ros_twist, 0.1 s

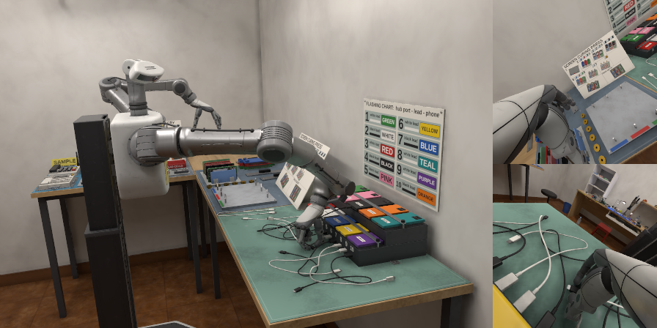R 583 -326 3, 9 -12 -99, -97 -23 -6, 8, tips 17 33 122, 18 68 123, 7 47 80, -11 44 71. L 355 449 333, 0 0 -100, -100 0 0, 104, tips 9 10 133, 25 -112 135, 6 -113 135, -11 -113 131. Base. Camera 87 -1536 633, 22 95 -24, 97 -24 -5

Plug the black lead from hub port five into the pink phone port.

right_twist: {linear: {x: 0.000, y: 0.000, z: 0.000}, angular: {x: 0.00, y: 0.00, z: 0.00}}
right_gripper: {position: 0.005}
right_thumb: {thumb_x: 0.004, thumb_y: 0.026, thumb_z: 0.000}
right_index: {index_x: -0.006, index_y: -0.025, index_z: -0.001}
right_middle: {middle_x: 0.000, middle_y: 0.000, middle_z: 0.000}
right_ring: {ring_x: 0.000, ring_y: 0.000, ring_z: 0.000}
left_twist: {linear: {x: 0.000, y: 0.000, z: 0.000}, angular: {x: 0.00, y: 0.00, z: 0.00}}
left_gripper: {position: 0.104}
left_thumb: {thumb_x: 0.000, thumb_y: 0.000, thumb_z: 0.000}
left_index: {index_x: 0.000, index_y: 0.000, index_z: 0.000}
left_middle: {middle_x: 0.000, middle_y: 0.000, middle_z: 0.000}
left_ring: {ring_x: 0.000, ring_y: 0.000, ring_z: 0.000}
cmd_vel: {linear: {x: 0.000, y: 0.000}, angular: {z: 0.00}}
